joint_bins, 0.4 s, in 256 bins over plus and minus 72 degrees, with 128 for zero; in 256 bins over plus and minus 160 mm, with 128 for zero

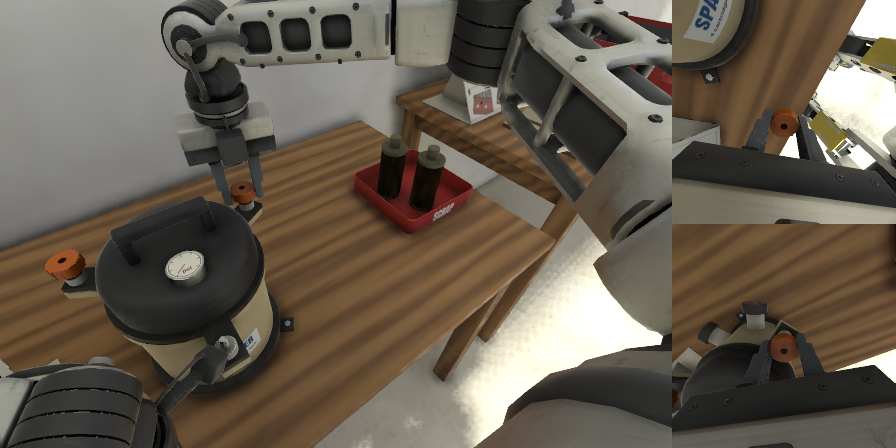R joints 100 23 -102 79 -79 85 -119, 511 -101 198, 0 0 -100, -12 -99 0, 35. L joints 80 28 -109 134 66 -80 37, 239 76 62, 0 0 -100, -95 -30 0, 34. Torso joints 372. Base. Camera 111 -39 508, 62 -34 -70, -48 -88 0

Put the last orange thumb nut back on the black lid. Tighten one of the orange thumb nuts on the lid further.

131 128 123 128 132 125 218 1 140 124 155 128 159 113 208 0 128 128 128 128
